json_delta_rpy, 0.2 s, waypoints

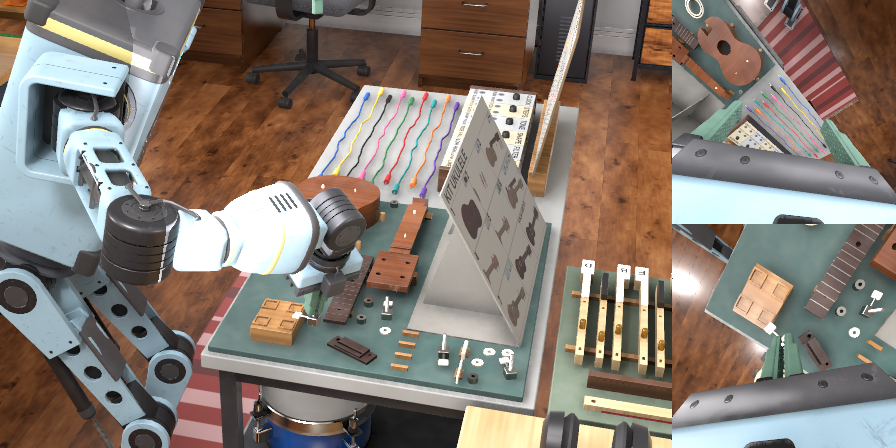R 415 -325 895, -17 29 -94, 85 53 1, 4. L 366 282 1210, 0 0 -100, -42 91 0, 110. Base. Camera 494 -1782 1878, -3 87 -49, 100 4 1

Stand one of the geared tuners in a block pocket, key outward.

{"right": {"position": {"x": -54.3, "y": 20.7, "z": -0.9}, "rotation": {"roll": -1.4, "pitch": 0.2, "yaw": 6.9}, "grip": 0.00}, "base": {"forward": -0.1, "left": 0.1, "turn_left": 0.0}}
